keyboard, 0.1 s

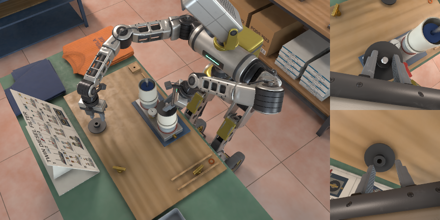R -336 1167 769, 1 100 0, 96 -1 -28, 43. L -17 1048 748, -58 81 7, 11 0 99, 31. Base. Camera 1262, -2 82 57, 100 2 0

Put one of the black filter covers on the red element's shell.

R> a3 f7 L> x10
